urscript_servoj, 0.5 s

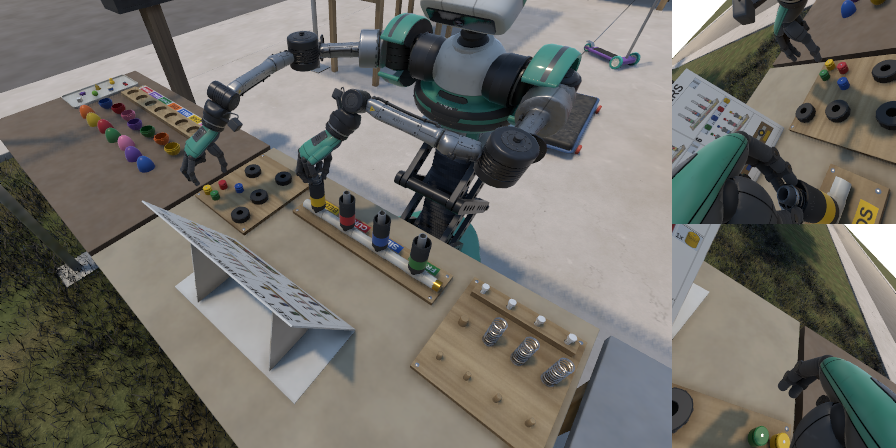R joints 103 55 -91 68 -108 57 -149, 691 -412 105, 0 -2 -100, 97 -22 0, 68, tips 15 6 124, 24 88 126, 6 89 125, -10 40 66, -21 39 60. L joints 97 10 -79 90 57 -75 48, 532 -140 142, 2 1 -100, -84 54 -1, 20, tips 15 -27 125, 24 -62 126, 7 -63 126, -10 -42 60, -21 -40 54. Torso joints 180. Base. Camera 991 375 699, -48 -48 -73, -67 74 -3
servoj([1.7921, 0.9673, -1.5901, 1.1939, -1.8936, 0.9985, -2.5967]) # right
rq_move(75) # right
set_thumb([0.015, 0.006, 0.124]) # right
set_index([0.024, 0.088, 0.126]) # right
set_middle([0.006, 0.089, 0.125]) # right
set_ring([-0.010, 0.040, 0.066]) # right
set_little([-0.021, 0.039, 0.060]) # right
servoj([1.6964, 0.1675, -1.3823, 1.5705, 0.9992, -1.3004, 0.8332]) # left
rq_move(203) # left
set_thumb([0.015, -0.027, 0.125]) # left
set_index([0.024, -0.062, 0.126]) # left
set_middle([0.007, -0.063, 0.126]) # left
set_ring([-0.010, -0.042, 0.060]) # left
set_little([-0.021, -0.040, 0.054]) # left
set_torso([0.180])
set_base([0.000, 0.000, 0.0000])

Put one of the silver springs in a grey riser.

servoj([1.7923, 0.9681, -1.5901, 1.1951, -1.8938, 0.9986, -2.5963]) # right
rq_move(74) # right
set_index([0.024, 0.089, 0.126]) # right
set_ring([-0.010, 0.041, 0.066]) # right
set_little([-0.021, 0.039, 0.059]) # right
servoj([1.7160, 0.1606, -1.3620, 1.5611, 1.0194, -1.3210, 0.8211]) # left
rq_move(188) # left
set_thumb([0.015, -0.024, 0.125]) # left
set_index([0.024, -0.065, 0.126]) # left
set_middle([0.007, -0.066, 0.126]) # left
set_ring([-0.010, -0.041, 0.060]) # left
set_base([0.000, 0.000, -0.0001])
